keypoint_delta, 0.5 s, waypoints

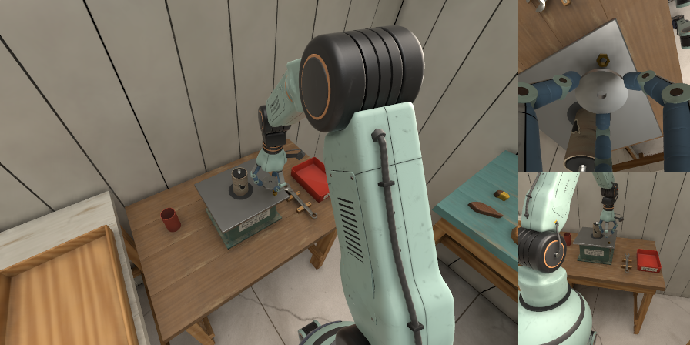R 39 591 515, -1 100 0, -42 -1 -91, 51, tips 0 -36 146, 28 15 147, -29 15 147. Base. Camera 820, 0 73 69, 100 0 0

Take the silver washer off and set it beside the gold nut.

R516546502497499485508499511t500506499i487495495m514494495
